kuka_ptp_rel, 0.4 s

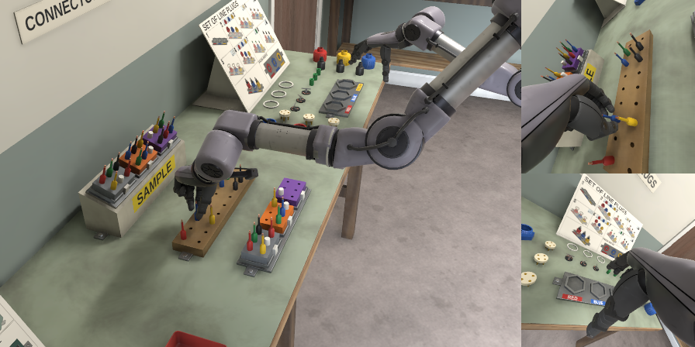R joints 0 -10 110 -11 -60 2, 514 -233 142, 23 0 -97, 97 -10 23, 96, tips 15 -12 123, 26 105 124, 5 106 125, -16 106 122, -40 102 103. L joints 24 29 61 50 -57 -60, 575 488 52, 12 17 -98, -82 58 0, 16, tips 15 -31 125, 22 -63 125, 5 -62 125, -11 -40 66, -27 -38 59. Torso joints 547. Base. Camera -78 1185 786, 47 -68 -56, -82 -57 0

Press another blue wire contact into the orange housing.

L: PTP_REL {A1 0.32, A2 -0.31, A3 -1.31, A4 0.18, A5 0.69, A6 -0.93}
L: GRIP(15.9)
